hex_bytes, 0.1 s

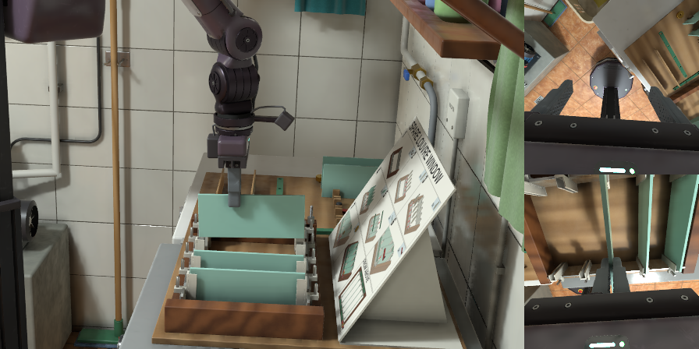R -28 501 1358, 3 100 0, -4 0 -100, 4. L -144 190 2022, 0 100 0, 68 0 -74, 110. Base. Camera 669, 1 32 95, 100 -4 0

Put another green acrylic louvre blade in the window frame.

7FB80481F800800800FFB801806800800800800000800800800
